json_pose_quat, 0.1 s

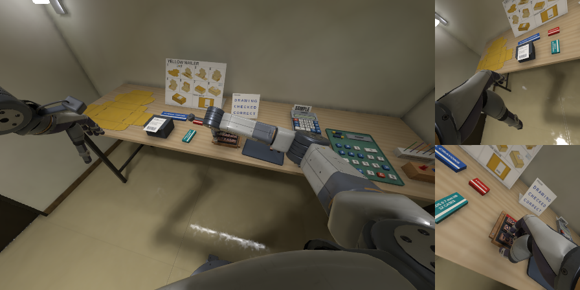R 648 -162 60, 0 0 -100, 87 -50 0, 14, tips 15 27 125, 15 68 126, 6 43 73, -10 41 63, -22 39 57. L 517 260 257, 0 0 -100, -100 0 0, 96, tips 15 12 123, 21 -106 124, 4 -106 125, -13 -107 122, -28 -104 102. Base. Camera 127 -21 573, 66 -18 -73, -26 -96 0
{"right": {"position": [0.648, -0.162, 0.060], "rotation": [0.001, 0.866, 0.500, 0.001], "gripper": 0.014, "thumb": [0.015, 0.027, 0.125], "index": [0.015, 0.068, 0.126], "middle": [0.006, 0.043, 0.073], "ring": [-0.010, 0.041, 0.063], "little": [-0.022, 0.039, 0.057]}, "left": {"position": [0.517, 0.260, 0.257], "rotation": [0.000, -0.707, 0.707, 0.000], "gripper": 0.096, "thumb": [0.015, 0.012, 0.123], "index": [0.021, -0.106, 0.124], "middle": [0.004, -0.106, 0.125], "ring": [-0.013, -0.107, 0.122], "little": [-0.028, -0.104, 0.102]}, "base": [0.000, 0.000, 0.000]}

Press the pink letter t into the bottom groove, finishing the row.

{"right": {"position": [0.648, -0.162, 0.044], "rotation": [0.000, 0.866, 0.500, 0.000], "thumb": [0.015, 0.026, 0.125], "index": [0.015, 0.067, 0.126], "middle": [0.007, 0.043, 0.074], "ring": [-0.010, 0.041, 0.065], "little": [-0.021, 0.040, 0.058]}, "left": {"position": [0.518, 0.260, 0.257]}}
